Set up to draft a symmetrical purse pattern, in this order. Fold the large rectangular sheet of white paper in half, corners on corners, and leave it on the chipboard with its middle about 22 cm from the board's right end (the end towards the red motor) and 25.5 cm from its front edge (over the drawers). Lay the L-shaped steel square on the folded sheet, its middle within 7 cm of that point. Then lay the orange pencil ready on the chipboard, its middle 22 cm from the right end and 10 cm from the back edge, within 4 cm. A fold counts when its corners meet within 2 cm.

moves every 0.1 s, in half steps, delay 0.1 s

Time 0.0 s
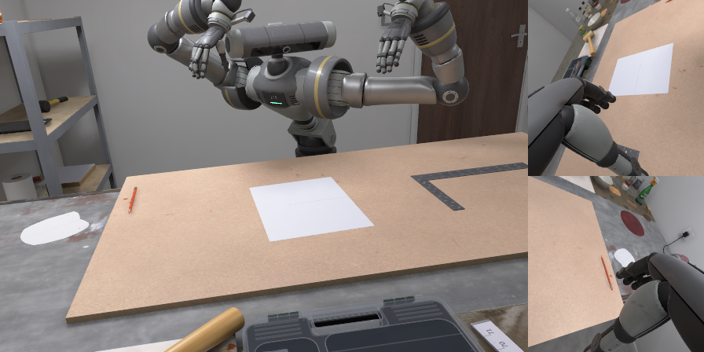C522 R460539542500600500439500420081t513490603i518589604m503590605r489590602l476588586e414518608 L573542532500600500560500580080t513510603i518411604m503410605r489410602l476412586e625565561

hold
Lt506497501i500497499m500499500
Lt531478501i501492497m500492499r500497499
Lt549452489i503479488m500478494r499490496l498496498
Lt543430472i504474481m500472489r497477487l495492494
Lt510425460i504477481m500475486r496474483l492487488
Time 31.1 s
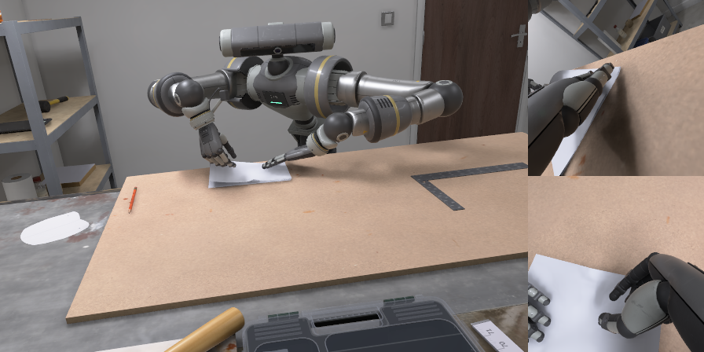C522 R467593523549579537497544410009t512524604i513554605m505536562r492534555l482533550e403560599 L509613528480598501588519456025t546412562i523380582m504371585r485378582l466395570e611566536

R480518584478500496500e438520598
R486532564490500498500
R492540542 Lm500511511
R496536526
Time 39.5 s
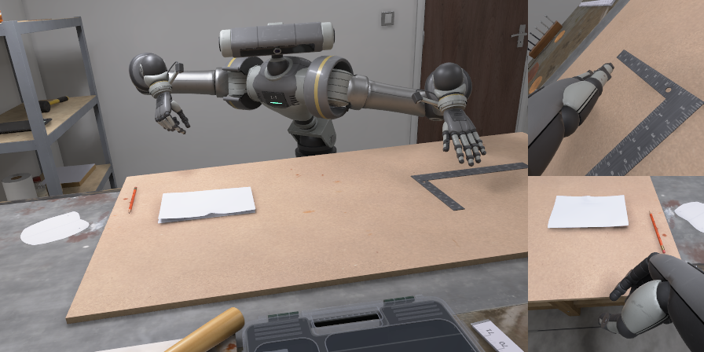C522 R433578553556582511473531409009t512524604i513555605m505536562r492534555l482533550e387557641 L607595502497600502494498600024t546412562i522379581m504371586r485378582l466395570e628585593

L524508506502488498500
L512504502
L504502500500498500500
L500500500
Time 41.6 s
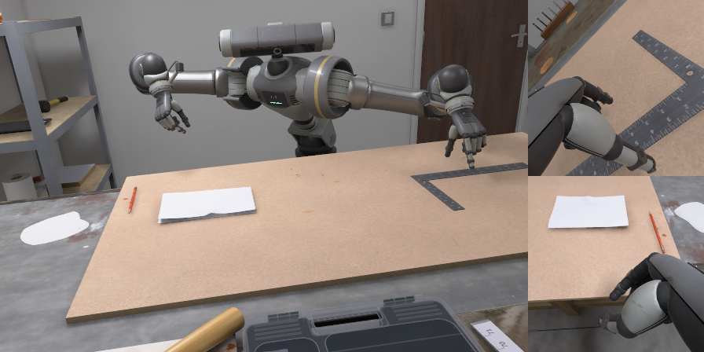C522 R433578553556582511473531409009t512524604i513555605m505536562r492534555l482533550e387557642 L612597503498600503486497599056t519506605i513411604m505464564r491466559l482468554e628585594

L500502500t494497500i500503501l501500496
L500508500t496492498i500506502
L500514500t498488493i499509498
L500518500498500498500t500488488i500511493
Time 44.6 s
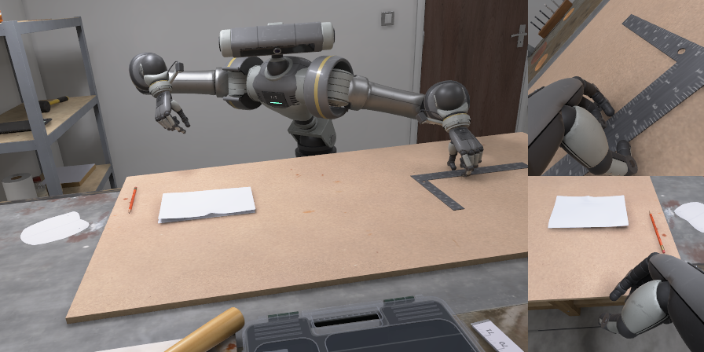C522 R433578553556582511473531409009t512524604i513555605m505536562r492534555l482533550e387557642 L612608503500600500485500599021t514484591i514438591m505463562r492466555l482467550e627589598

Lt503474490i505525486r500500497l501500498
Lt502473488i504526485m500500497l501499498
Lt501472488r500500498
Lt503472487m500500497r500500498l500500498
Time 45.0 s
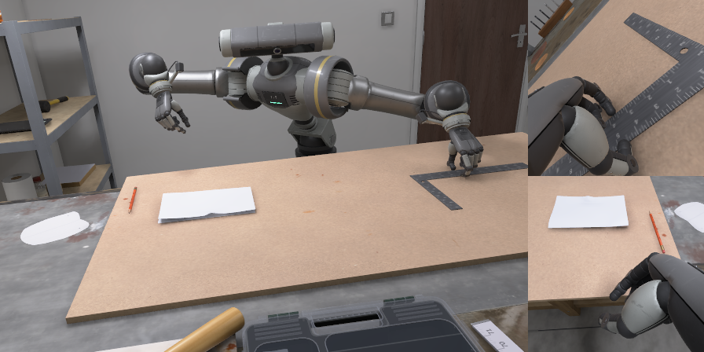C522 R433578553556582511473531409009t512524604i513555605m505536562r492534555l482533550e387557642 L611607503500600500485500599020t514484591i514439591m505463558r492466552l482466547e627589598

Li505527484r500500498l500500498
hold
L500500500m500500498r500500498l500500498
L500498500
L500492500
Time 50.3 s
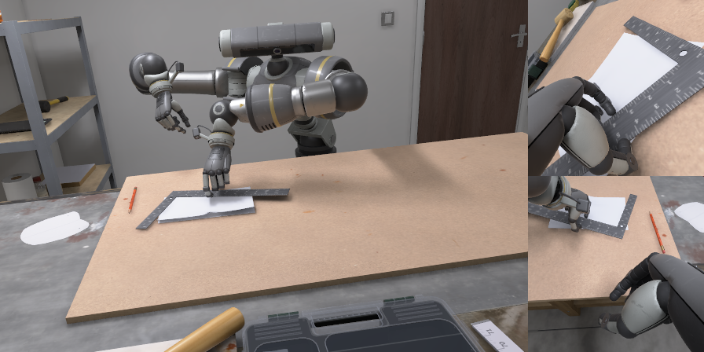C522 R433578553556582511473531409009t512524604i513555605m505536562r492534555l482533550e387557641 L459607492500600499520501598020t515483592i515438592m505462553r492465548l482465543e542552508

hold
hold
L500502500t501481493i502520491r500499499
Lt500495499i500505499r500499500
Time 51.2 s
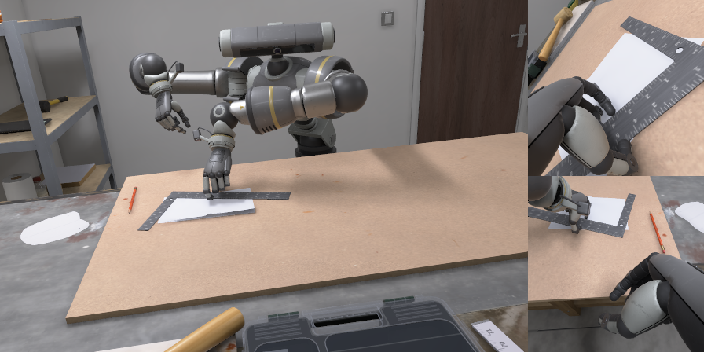C522 R433578553556582511473531409009t512524604i513555605m505536562r492534555l482533550e387557641 L459607492500600499520501598021t515484591i515438592m505462553r492466547l482465543e542552508

Lt498509500i498491500m500501503r500500502l500500501
Lt497510500i498490500m500500505r500501505l501502503
Lt497508500i497491500m500500505r500501504l500502504
Li498496499m500500505l500501503
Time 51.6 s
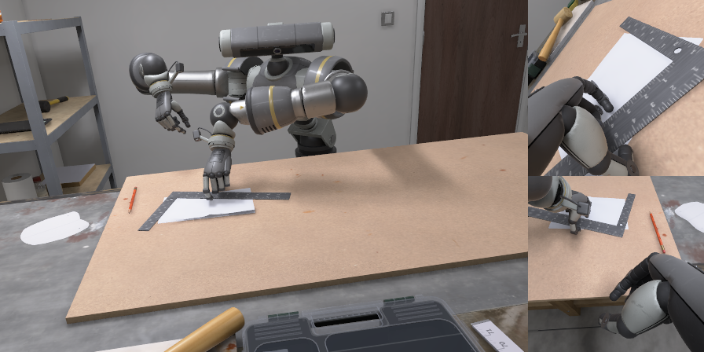C522 R433578553556582511473531409009t512524604i513555605m505536562r492534555l482533550e387557641 L459607492500600499520501598033t513491591i513429592m505463556r492466551l482467545e542552508

Li499502499m500501504r500500502
L502500502t500502499i500504500m500501504l500500501
L502490502r500500502l500500501
L500474500500500500500t501500499r500500502l500500501
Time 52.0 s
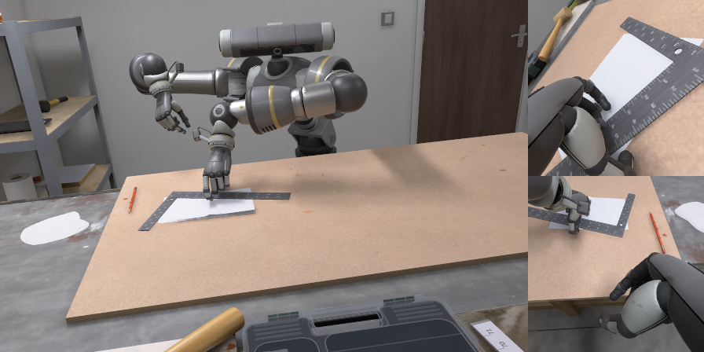C522 R433578553556582511473531409009t512524604i513555605m505536562r492534555l482533550e387557641 L459607492500600499520501598035t511494591i513429591m505464562r492467553l482467548e543552508

L500452500t501498500r500500502l501500502
L500432500t501497500e504474506
L500414498e504470506
L500412500
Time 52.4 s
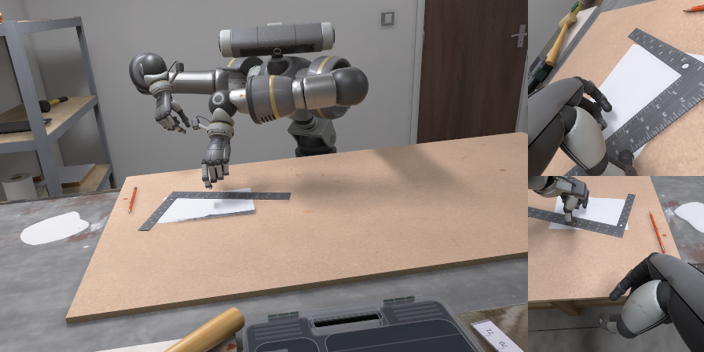C522 R433578553556582511473531409009t512524604i513555605m505536562r492534555l482533550e387557641 L459595492500600499520501598032t512492591i513430592m505464562r492467555l482467550e543546509

L500424500
L500442500
L500470500
hold
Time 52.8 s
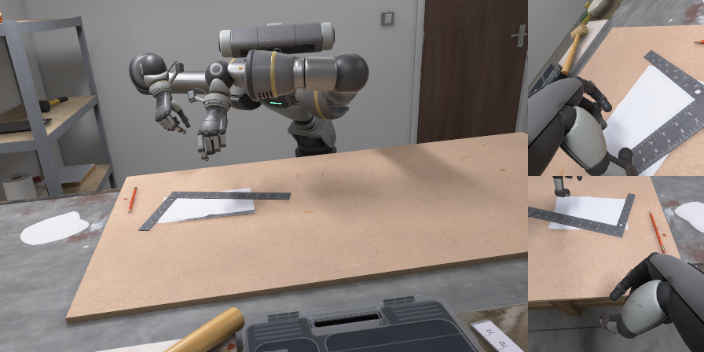C522 R433578553556582511473531409009t512524604i513555605m505536562r492534555l482533550e387557641 L459580492500600499520501598032t512491591i513430592m505464562r492467555l482467550e543540511

hold
hold
hold
L502498498
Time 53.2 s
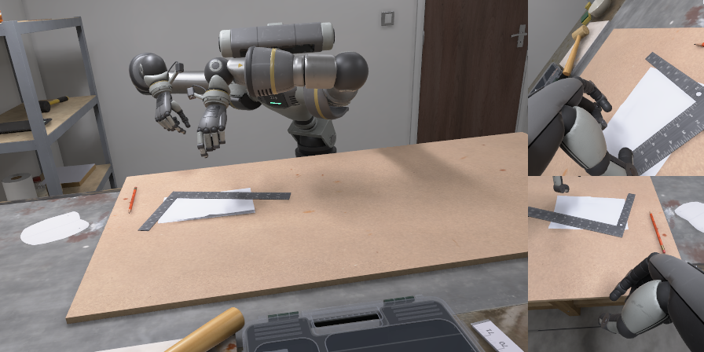C522 R433578553556582511473531409009t512524604i513555605m505536562r492534555l482533550e387557641 L459580492500600499520501598032t512491591i513430592m505464562r492467555l482467550e543540511

L506498494500502498500
L512494492498502496500
L518492488496502496500e516486504
L524488484496504496500e522476508
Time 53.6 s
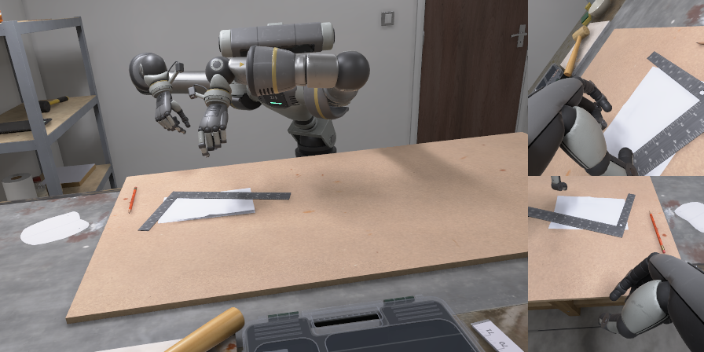C522 R433578553556582511473531409009t512524604i513555605m505536562r492534555l482533550e387557641 L461579491502600498521501598032t512491591i513430592m505464562r492467555l482467550e545539511

L530486480496506494500e528472510
L538484476496506492500e532474510
L544482472496506490500e534472512
L550480470496508492500e540468516
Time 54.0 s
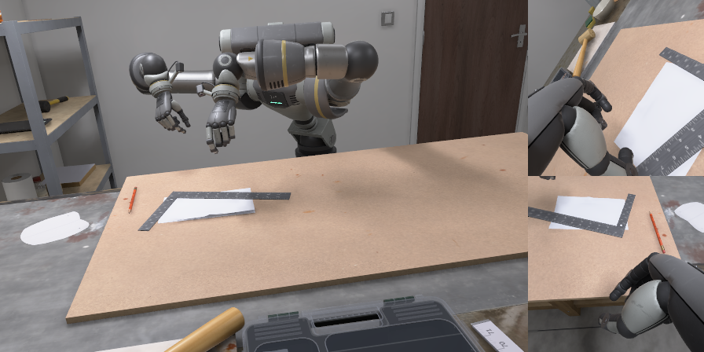C522 R433578553556582511473531409009t512524604i513555605m505536562r492534555l482533550e387557641 L468576486507600495525503597032t512491591i513430592m505464562r492467555l482467550e552533513

L558476468496508492500e548466520
L566474468498508492500e554470520
L570476468498508492500e556472526
L576480468498508492500e558474528
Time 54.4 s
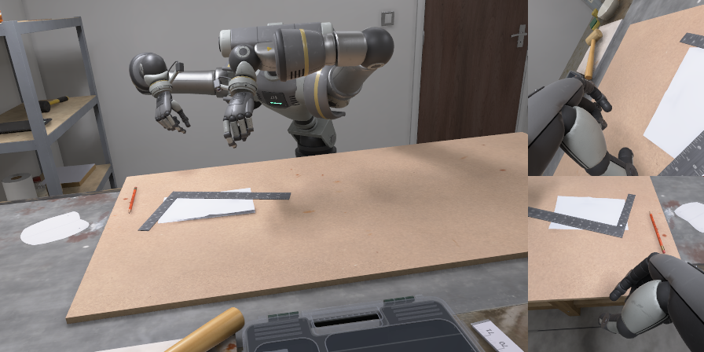C522 R433578553556582511473531409009t512524604i513555605m505536562r492534555l482533550e387557642 L482570479513599492532503595032t512491591i513430592m505464562r492467555l482467550e564526518

L580482468500508494500e566482530
L584482472502510498500e570488532
L588484478502510500500e572490536
L586490482504510502500e570496538
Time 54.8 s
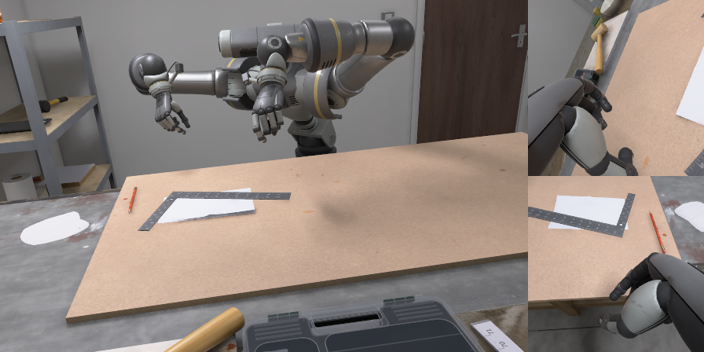C522 R433578553556582511473531409009t512524604i513555605m505536562r492534555l482533550e387557642 L500566472515598491538502592032t512491591i513430592m505464562r492467555l482467550e579523526

L582500484504512504500e568506536
L576506486504514506500e570518534
L572508492504516510500e566522534
L564514498504518512500e562526534
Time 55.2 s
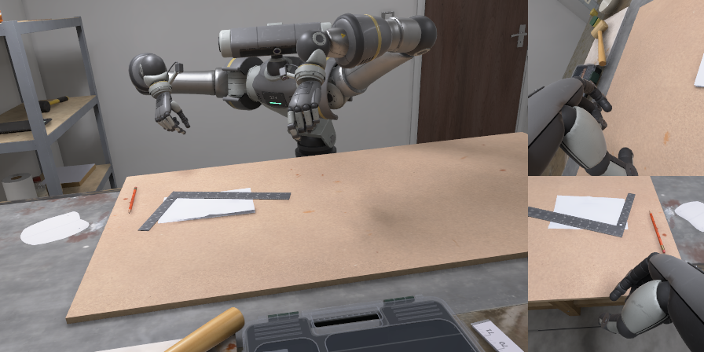C522 R433578553556582511473531409009t512524604i513555605m505536562r492534555l482533550e387557641 L515566469511599493546501589032t512491591i513430592m505464562r492467555l482467550e591525532

L552522500502520514500e558536530
L538526502500522518500e552546524
L526528506500522520500e546550520
L514530508498522520500e538554514
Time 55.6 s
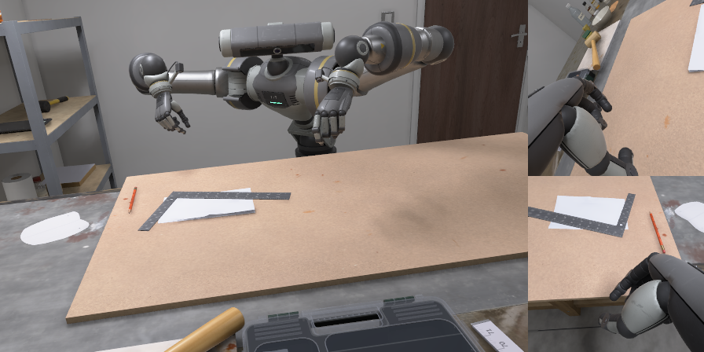C522 R433578553556582511473531409009t512524604i513555605m505536562r492534555l482533550e387557641 L527571470496600493560508579032t512491591i513430592m505464562r492467555l482467550e607536539

L500530508496524522500e530554510
L488528510494526522500e522554504
L478526510492526522500e516552500
L468522512492524522500e510556494
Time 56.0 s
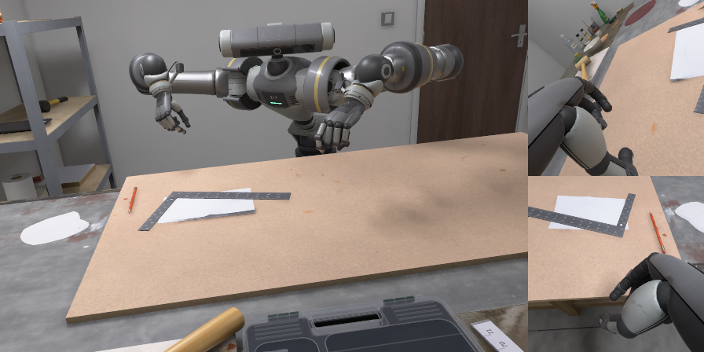C522 R433578553556582511473531409009t512524604i513555605m505536562r492534555l482533550e387557641 L526577471481598493571519568032t512491591i513430592m505464562r492467555l482467550e611545540

L460520514490524522500e504556490
L454516514490524520500e498544488
L450510516488522520500e494542486
L448506518488520518500e492538482
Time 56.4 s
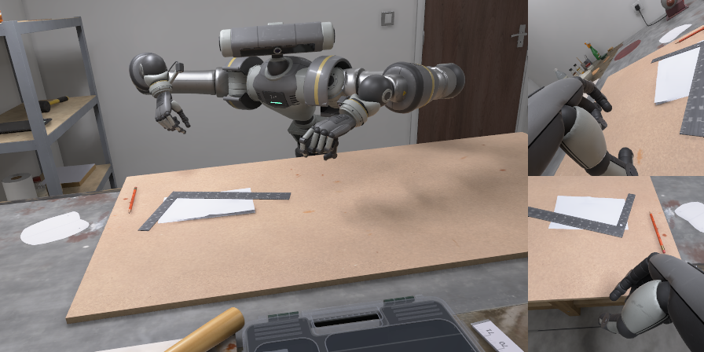C522 R433578553556582511473531409009t512524604i513555605m505536562r492534555l482533550e387556642 L516581475461592491578538550032t512491591i513430592m505464562r492467555l482467550e612559538

L446500518488518518500e484532482
L446506516488518516500
L448496516488516514500
L456492518488514512500
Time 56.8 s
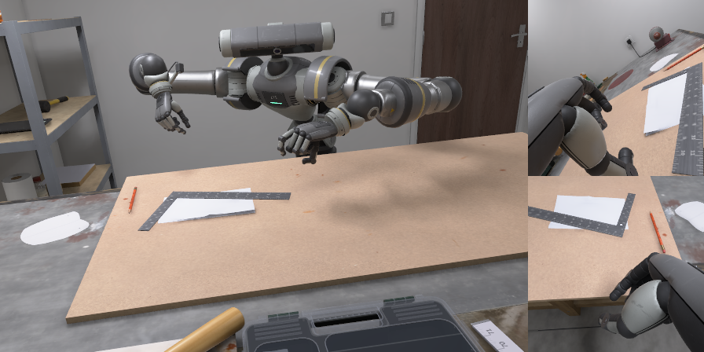C522 R432579553556582511473531409009t512524604i513555605m505536562r492534555l482533550e387557641 L503582478448585488578552535032t512491591i513430592m505464562r492467555l482467550e608565533

L458494516488512512500e482512482
L460498514490510510500e486506486
L466492514492510508500e486506486
L474496512494508506500e490506490
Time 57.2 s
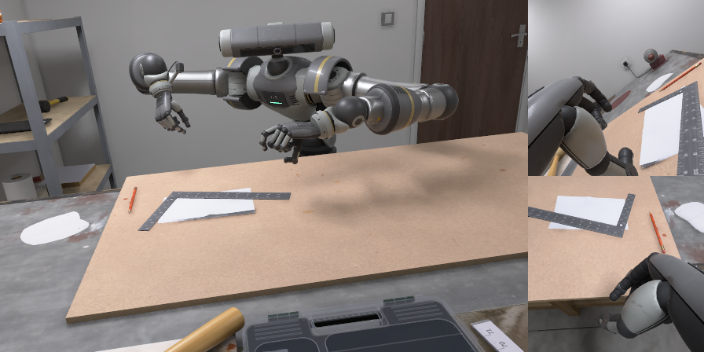C522 R433578553556582511473531409009t512524604i513555605m505536562r492534555l482533550e387557641 L495580481441580486576560524032t512491591i513430592m505464562r492467555l482467550e606567531

L478496508494506504500
L484496508496504502500
L490498506498502502500
hold
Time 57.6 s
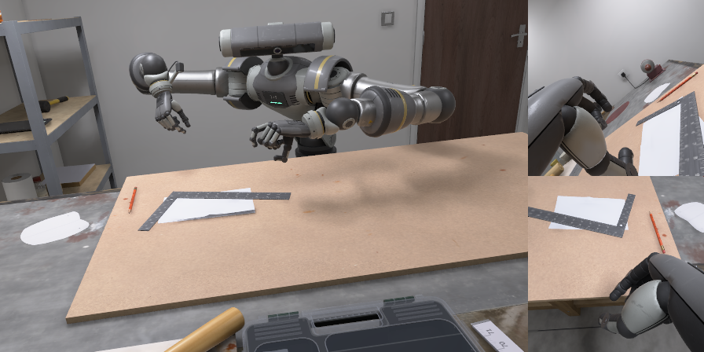C522 R433578553556582511473531409009t512524604i513555605m505536562r492534555l482533550e387557641 L490579484438577486575564518032t512491591i513430592m505464562r492467555l482467550e603568528

hold
hold
L480502502500502496500t501497500i501503500
L454504502502502490500t501493499i501507500
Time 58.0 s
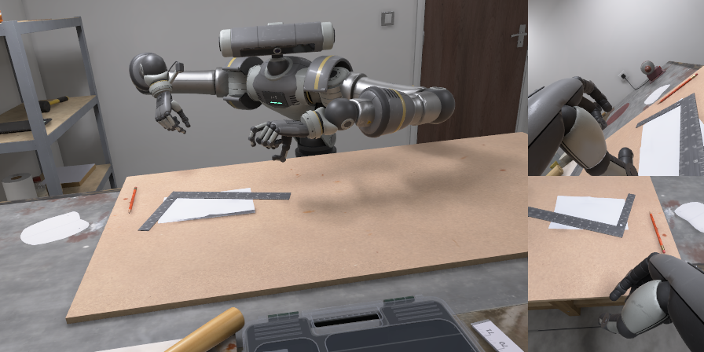C522 R433578553556582511473531409009t512524604i513555605m505536562r492534555l482533550e387557642 L488579484438577486576563517031t513491591i513431592m505464562r492467555l482467550e601569527

L428506504504500482500t501490499i501509500e438510454
L412508506504500478500i501507498m500500499e418508446
L402508508504502478500t500501500i500501500m500499500e404506444
L400512508504502476500t500501500i500501500m500499500
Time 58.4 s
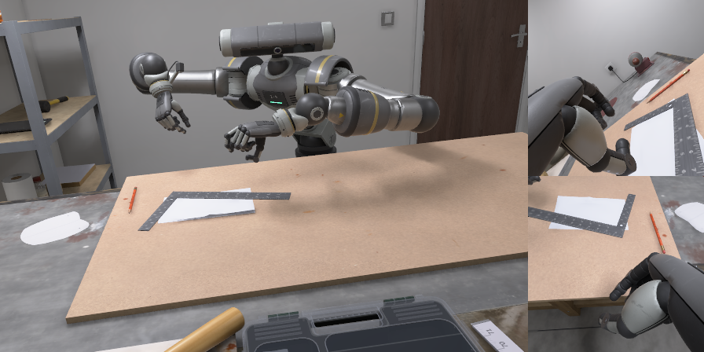C522 R433578553556582511473531409009t512524604i513555605m505536562r492534555l482533550e387557641 L470581486450586490584551518018t514482590i514439591m505463562r492467555l482467550e584571516

L402510506504500476500t500501500i500501501m500500501
L402506508504500478500t500497500
L402508510504502478500t500493498i501508497m500501499r500500499
L402510508504502476500t502484495i503516493m500500497r500500498l500500498
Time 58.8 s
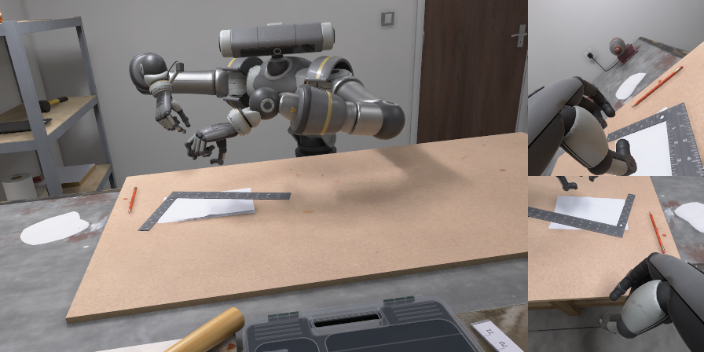C522 R433578553556582511473531409009t512524604i513555605m505536562r492534555l482533550e387557641 L449583487466594493592534518016t514481590i514442591m505463563r492467555l482467550e559570508

L402512508504500476500t500501500i500499500m500500499r499500500l500500501e380476494
L402508508504500478500t500504502i499493503m500500501l500500501e378472504
L402508508504502478500e374474514
L402514508504502476500t500503501r500500501e370474526
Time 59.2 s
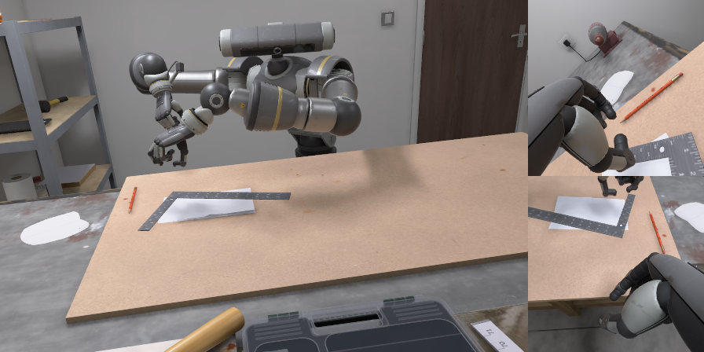C522 R433578553556582511473531409009t512524604i513555605m505536562r492534555l482533550e387557641 L430585489482598496596519518013t514479590i514442591m505464562r491467555l482467550e539566508

L404514506504502476500
L416516506502502478500
L440528506500500486500
L464540502
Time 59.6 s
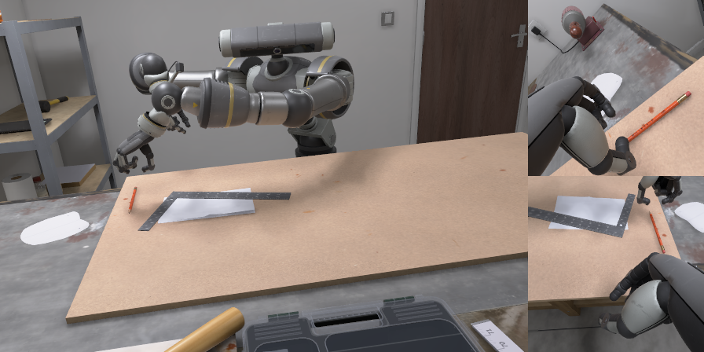C522 R433578553556582511473531409009t512524604i513555605m505536562r492534555l482533550e387557641 L410590491500600499599500517016t514481591i514440592m505464562r491467556l482467550e506561518

L486540498
L496530498
L500516500500500500500
hold
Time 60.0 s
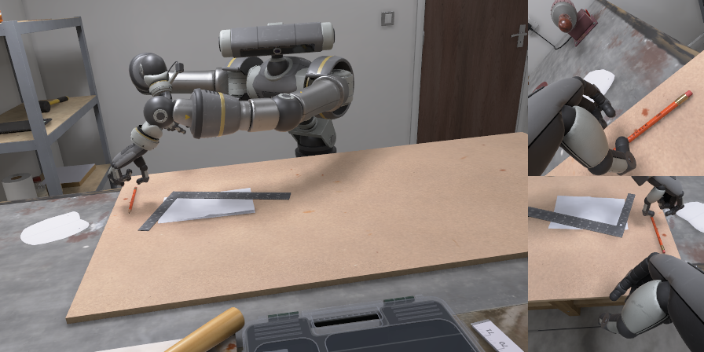C522 R433578553556582511473531409009t512524604i513555605m505536562r492534555l482533550e387557642 L408597491500600499599500517016t514481591i514440592m505464562r491467556l482467550e504565519

L500500500
hold
L498502502
L496510508500498500500
L492522516502496500500
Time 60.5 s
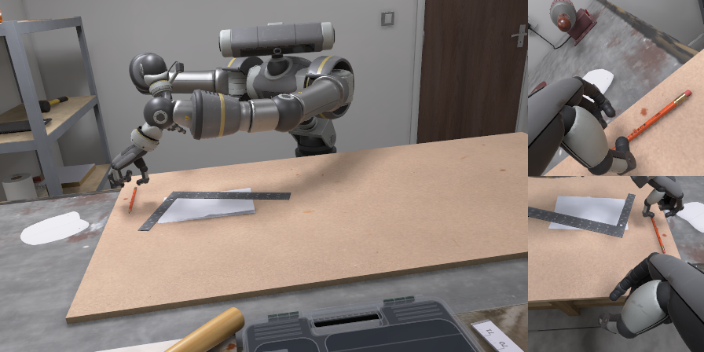C522 R433578553556582511473531409009t512524604i513555605m505536562r492534555l482533550e387557641 L408598492500600499598500518016t514481591i514440592m505464562r491467556l482467550e504565519

L494534512
L498540504
L500534500
L500524500
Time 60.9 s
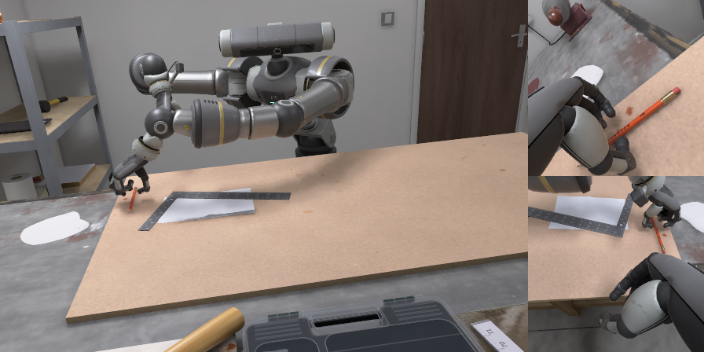C522 R433578553556582511473531409009t512524604i513555605m505536562r492534555l482533550e387557641 L407605493500600500598500519016t514481591i514440592m505464562r491467556l482467550e504569519

L500514500
L500508498
hold
L500502500
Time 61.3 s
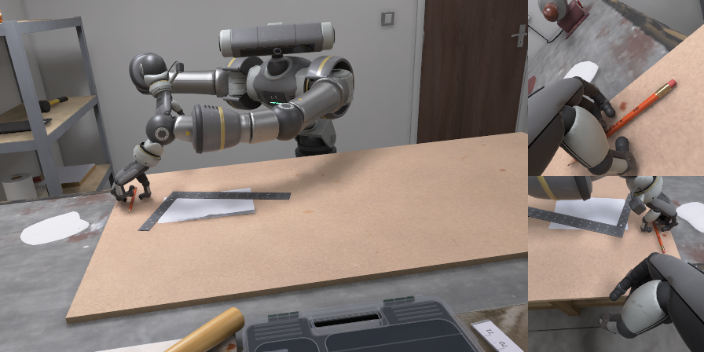C522 R433578553556582511473531409009t512524604i513555605m505536562r492534555l482533550e387557641 L407607493500600500598500519016t514481591i514440591m505464562r491467556l482467550e504570519

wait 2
Lt500497500i500503500
Lt500495500i500505500
hold
Li501505500
Li501505500
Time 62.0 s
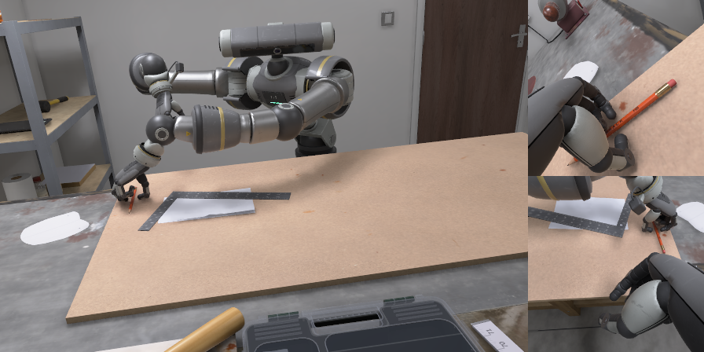C522 R433578553556582511473531409009t512524604i513555605m505536562r492534555l482533550e387557641 L407608493500600500598500519010t514476591i514445591m505464562r491467556l482467550e504571519

Lt500499500
Lt500498500i500504501
Lt500497500i500504501
L500502500t500497500i500504500
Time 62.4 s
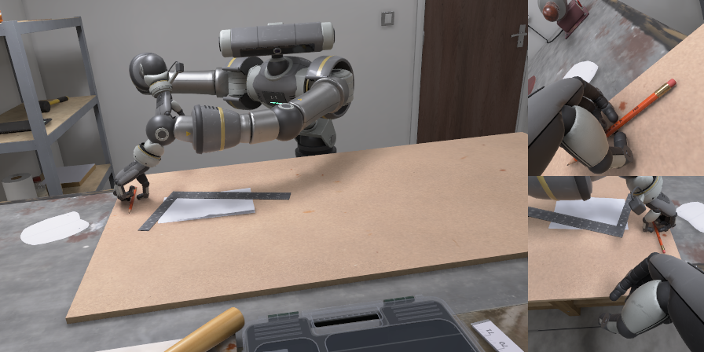C522 R433578553556582511473531409009t512524604i513555605m505536562r492534555l482533550e387557641 L407608493500600500598500519005t514475591i515450592m505464562r491467556l482467550e504570519

Lt500497500i500505500
Lt501497500i501505500
Lt501496500
L500502500t500500499i500501500
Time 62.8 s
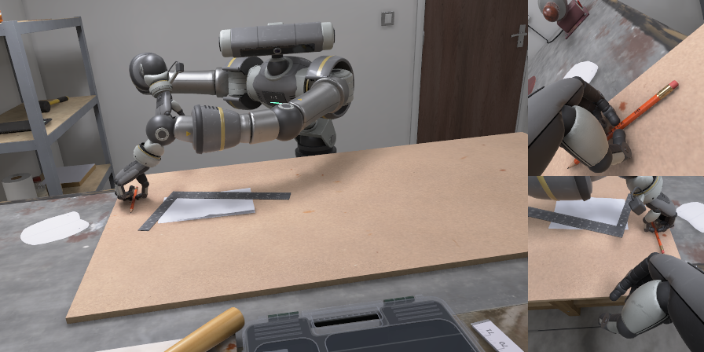C522 R433578553556582511473531409009t512524604i513555605m505536562r492534555l482533550e387557641 L407608493500600500598500519000t514472591i516455592m505464562r491467556l482467550e504570519

L500502500t500497498i500503498m500500499r500499499l500500499
Lm500500498r500500498l500500498
Lt501495498i501504498m500500497r500500497
Ll501500498
Lm500500498r500500498l501500498
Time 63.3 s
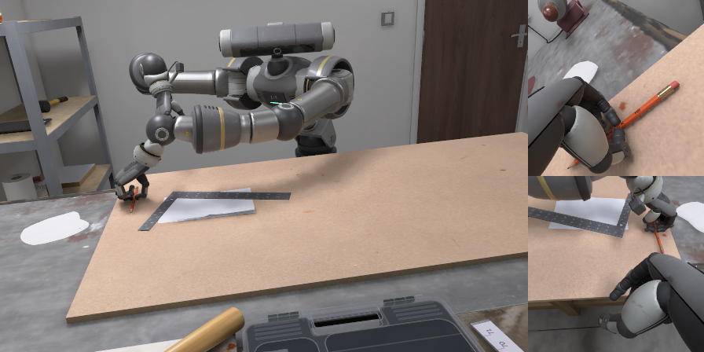C522 R433578553556582511473531409009t512524604i513555605m505536562r492534555l482533550e387557641 L407608493500600500598500519000t515471590i516455591m505464559r492467553l482467548e504571519

Lm500500498r500499498
L500496500l500499499
L500490500
L500480500
L500468500t500495498i500505497m500500499r500499499l500500499
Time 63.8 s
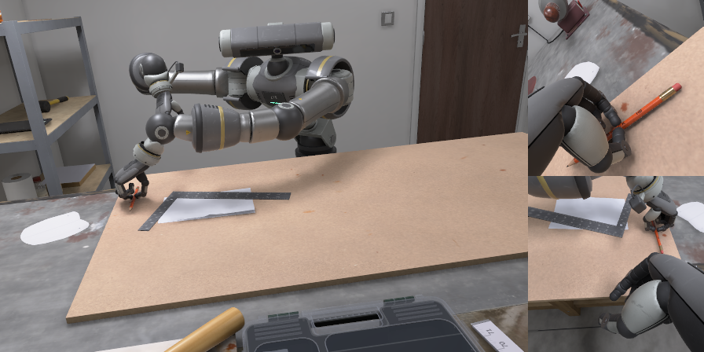C522 R433578553556582511473531409009t512524604i513555605m505536562r492534555l482533550e387557641 L407606493500600500598500519000t515471590i516455591m505464558r492466551l482466547e504570519

L502456496
L506444492t500494497i501506496m500499498r500499498l500500498
L520450476498494502500t501493497i502507496
L538468456496482506500
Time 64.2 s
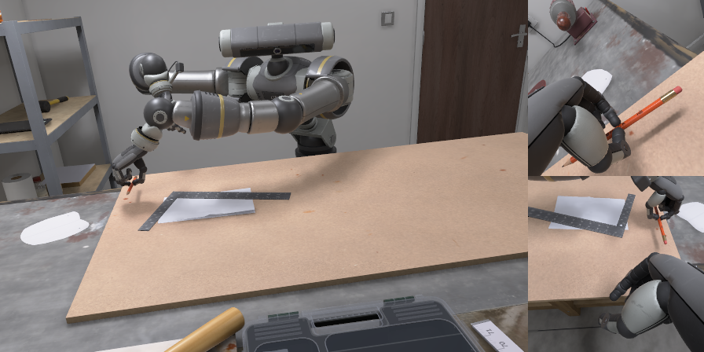C522 R433578553556582511473531409009t512524604i513555605m505536562r492534555l482533550e387557641 L409595491499600500598501521000t514470590i516456591m505463556r492465549l482466545e505564518

L552488436494474508500t501492496i501508495m500500498r500500498l500499499
L560498424494472508500e562498470
L564500422494472508500
L564498420492470510500
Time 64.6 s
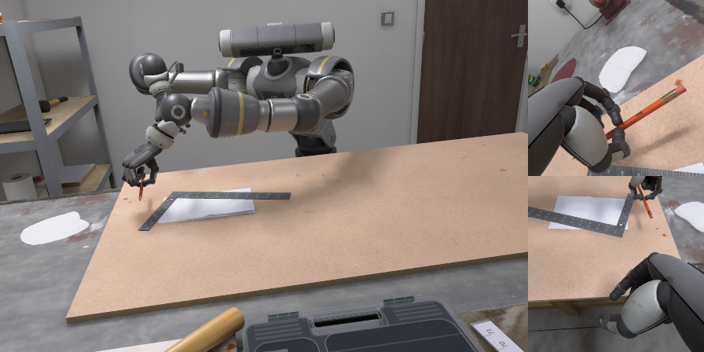C522 R433578553556582511473531409009t512524604i513555605m505536562r492534555l482533550e387557641 L421593475494600494591508540000t514470590i518456591m505463554r492465548l482465544e518564512

L564500420492470510500
L564502420494472508500t502491496i500508495m500499499r500499499l500500499
L564502420494472508500e546500490
L564502420492470508500
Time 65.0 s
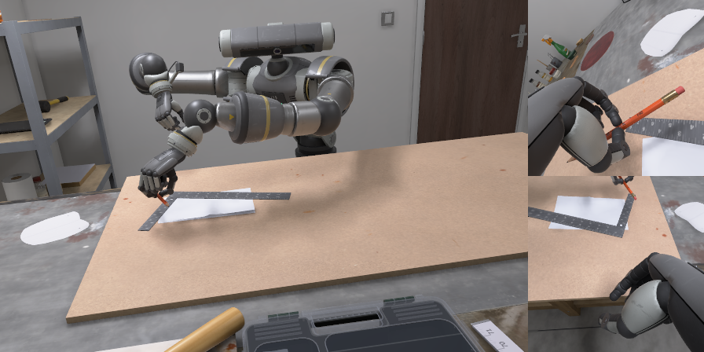C522 R433578553556582511473531409009t512524604i513555605m505536562r492534555l482533550e387557641 L434593459489599488581516556000t514470590i517456592m505462553r492464547l481465543e527566510

L564500420492470510500
L564502422492472510500
L564502420492472508500
L564500420492470508500
